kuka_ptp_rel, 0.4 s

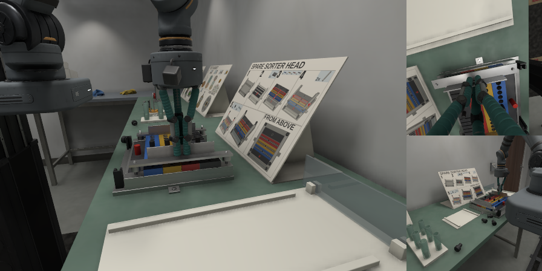R joints 66 -42 32 117 -10 36 -154, 425 -284 80, 0 0 -100, -87 -50 0, 8. Torso joints 802. Base. Camera 373 -729 248, 21 93 -30, 97 -23 -2

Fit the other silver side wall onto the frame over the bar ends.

PTP_REL {A1 0.11, A2 -0.07, A3 1.40, A4 0.21, A5 0.49, A6 -1.88, A7 0.48}
GRIP(0.3)
